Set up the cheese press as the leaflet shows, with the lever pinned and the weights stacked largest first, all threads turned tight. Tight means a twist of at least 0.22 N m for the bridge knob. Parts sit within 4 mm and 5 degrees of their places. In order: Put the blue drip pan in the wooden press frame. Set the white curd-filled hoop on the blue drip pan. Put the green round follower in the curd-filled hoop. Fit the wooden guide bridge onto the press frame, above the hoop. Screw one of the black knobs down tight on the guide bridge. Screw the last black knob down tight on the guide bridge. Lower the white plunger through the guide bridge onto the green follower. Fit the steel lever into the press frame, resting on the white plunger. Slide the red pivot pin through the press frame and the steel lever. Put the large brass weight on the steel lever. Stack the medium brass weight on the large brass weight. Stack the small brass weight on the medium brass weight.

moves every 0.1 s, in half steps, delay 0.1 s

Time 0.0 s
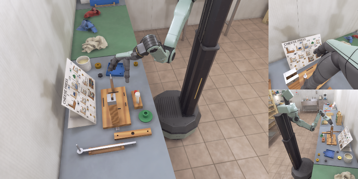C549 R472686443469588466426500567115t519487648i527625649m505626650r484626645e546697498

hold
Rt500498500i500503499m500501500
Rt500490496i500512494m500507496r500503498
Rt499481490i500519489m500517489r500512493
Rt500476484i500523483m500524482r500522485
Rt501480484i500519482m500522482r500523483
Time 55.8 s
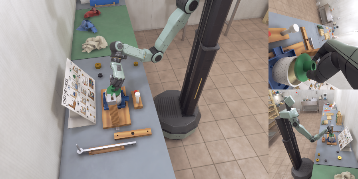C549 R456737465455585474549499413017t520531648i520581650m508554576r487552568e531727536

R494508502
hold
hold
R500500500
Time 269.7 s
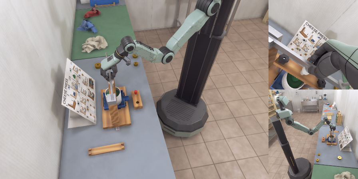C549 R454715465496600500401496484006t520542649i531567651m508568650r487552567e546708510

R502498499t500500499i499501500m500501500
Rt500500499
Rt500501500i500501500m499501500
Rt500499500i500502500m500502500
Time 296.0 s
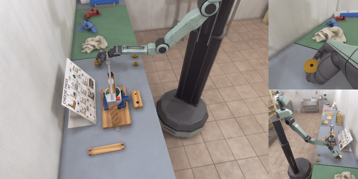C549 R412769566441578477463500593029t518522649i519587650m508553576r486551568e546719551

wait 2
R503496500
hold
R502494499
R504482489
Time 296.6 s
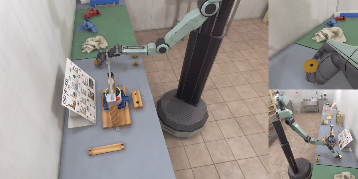C549 R413769566441578477463500593029t519522648i519588650m508554576r486551568e546719551

R510464477
R516440466
R520422458
R520408455500502500500
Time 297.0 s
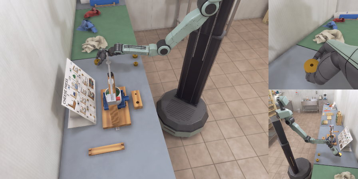C549 R415757559441578477464499593029t519522648i519588650m508554576r486551568e549721548

R522408457
R523406458499504498500
R524406460500506497500
R524404460500504497500
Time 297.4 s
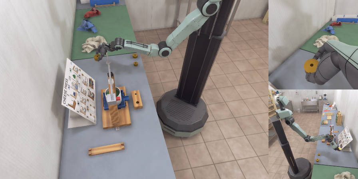C549 R420737550441578479467500594029t519522648i519588650m508554576r486551568e549721543

R527406460499500496500
R528404462500496497500
R530406461500490497500
R530410461499484498500
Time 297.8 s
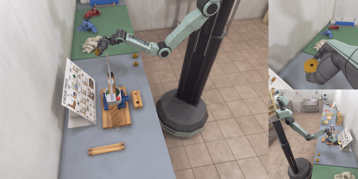C549 R427715540444579477463501593029t519522648i519588650m508554576r486551568e546718539

R530410458500478500500
R535414454498472501500
R537416450498468501500
R537422444500468503500
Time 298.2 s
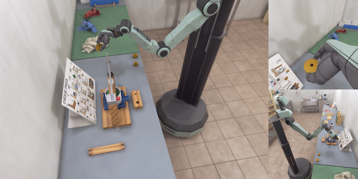C549 R434699531448579467447501585029t519522648i519588650m508554576r486551568e544716537

R538428439500472503500
R542438430498484501500
R544446424500494500500
R543460416
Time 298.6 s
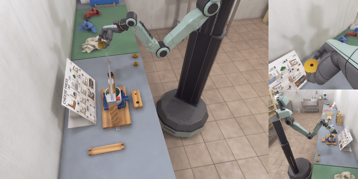C549 R443686516451578460437500577029t519522648i519588650m508554576r486551568e542713530

R541478418
R529498438
R517510463
R507508487t502527494
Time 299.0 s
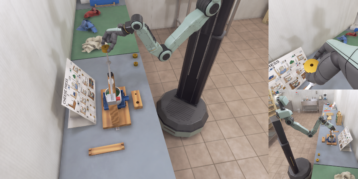C549 R449685502452578461437500577029t519522648i519588650m508554576r486551568e545713522

hold
hold
hold
R503498500
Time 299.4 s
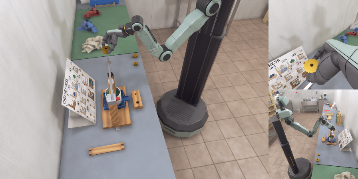C549 R449685501452578460436500577029t519522649i519588650m508554576r486551568e546713522

R501502502
R503506503497500500500
R503508503
R503508503
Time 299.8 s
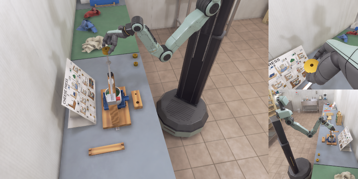C549 R450687502452578460436501577029t519522649i519588650m508554576r486551568e546714523

R503506500
R503506500
R503506500
hold
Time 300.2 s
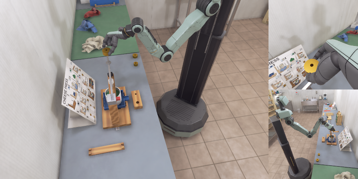C549 R450689502452578460436501577029t519522649i519588650m508554576r486551568e548716523

hold
hold
R502512499
R502530499
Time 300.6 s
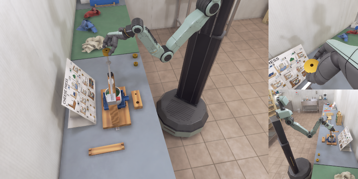C549 R450692501452578460436501577029t519522649i519588650m508554576r486551568e548716524

R503546500
R503554500
R503556500
R503550500
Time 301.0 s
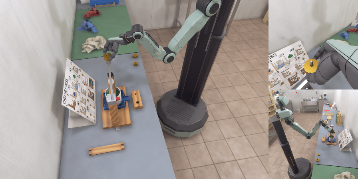C549 R450703501452578460436501577029t518522649i519588650m508554576r486551568e555722526

R503536500
R501520502
R501506502
hold
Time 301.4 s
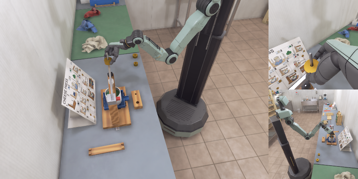C549 R450709502452578460436501577029t518522649i519588650m508554576r486551568e558725527

hold
Rt503526494i504474493
R502500499t501513498i502487498
Rt500499500i500500501
Ri500501500
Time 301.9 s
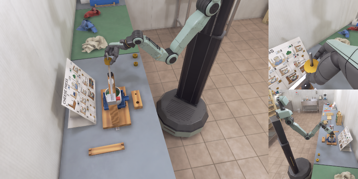C549 R450709501452578460436501577031t518522649i519589650m508554576r486551568e558725527

Rt500499500
R500500500i500500499
Rt500499500
Rt500495500i500504500m500500501r500499501
Rt501492500i500509500m500499506r500498506
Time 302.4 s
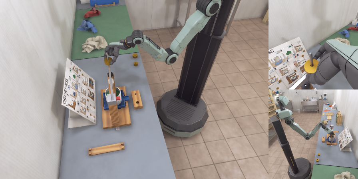C549 R450709501452578459436501577033t518520649i519591650m508554576r486551568e558725527

Rt501493500i500509500m500499507r501497508
Rt501496500m500500507r501498508
Ri501501500m500500507r500500506
Rm500499506
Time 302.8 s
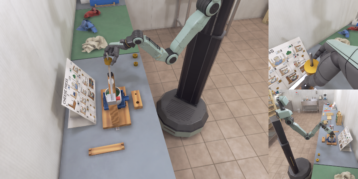C549 R450709501452578459436501577045t519512649i519600650m508553584r487548577e558725527

R508500507r500500502
R521500516t500501500m500500502
R529500523
R531500526
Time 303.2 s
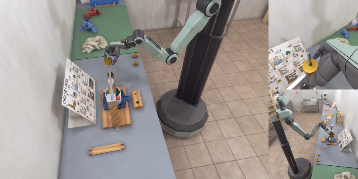C549 R454709504452578459436501577045t519512649i520600650m508552589r487548580e560727529

R524498520
R510500510
hold
hold
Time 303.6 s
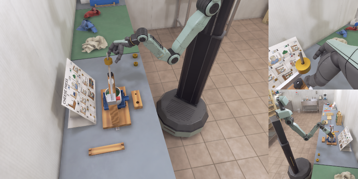C549 R457708507452578459436501577044t519513649i520600650m508553589r487548580e562728531

hold
hold
R510506512500506500500t500502500i499498500
R521514529500514500500t500503500i500497500
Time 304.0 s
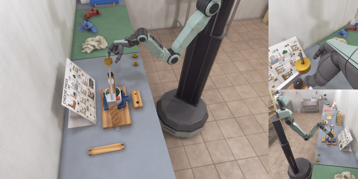C549 R457709508451578460438501578044t519513649i520599650m508553589r487548580e563728531

R534526552500522500500t501510500i501490500m500500498r500500498
R546536573501530502500t500501500i500499500m500500501r500500501
R552540584502532499500t500499500m500500501r500500501
R553542585502532499500
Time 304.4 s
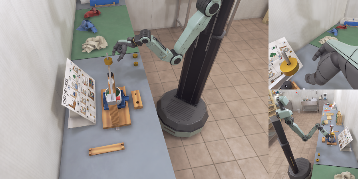C549 R465715521445578469452501588036t520518649i520594650m508552589r487548579e573734535

R552544584500532500500
R552544584500534500500
R551544585502534499500
R549544583502534499500
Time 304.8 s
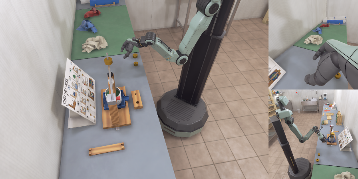C549 R476724540439577483475501597040t520516649i519597650m508553590r487548580e585739541

R549546583502534499500
R548548585502534499500
R545550584500534500500
R544552583500534500500
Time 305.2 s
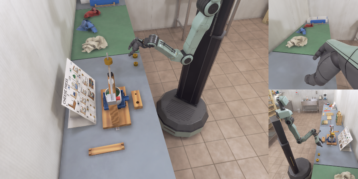C549 R486734560437578499500501600040t520516649i519597650m508553590r487548580e596742546

R543554581502534499500
R540558581502534499500
R533564579502532499500
R528568575502532499500
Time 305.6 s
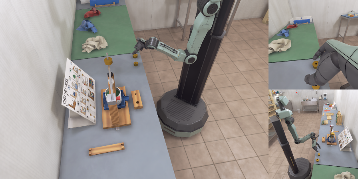C549 R496747578439578515525501597040t520516649i519597650m508553590r487548580e604743549

R518574570502530499500
R508578561500528500500
R496568539500520500500
R489550522502512499500
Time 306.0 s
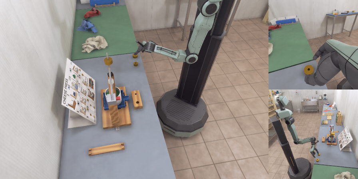C549 R499763593444578527545501589040t520516649i519597650m508553590r487548580e603743550

R491526508
hold
hold
hold
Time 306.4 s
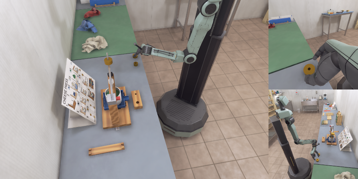C549 R497768595445578530548500588040t520516649i519597650m508553590r487548580e602742550

hold
R500500500
hold
R500502500
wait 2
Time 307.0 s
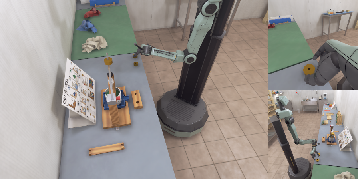C549 R497768595445578530548500588040t520516649i519597650m508553590r487548580e602742550

hold
R495512504
R491524508
R489530509500502503500
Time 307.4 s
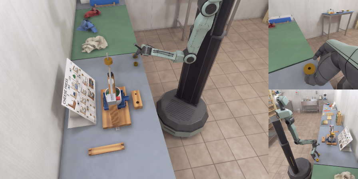C549 R496772596445578530548500588040t520516649i519597650m508553590r487548580e601742550

R488530507
R491524505500500500500
R495516504
hold
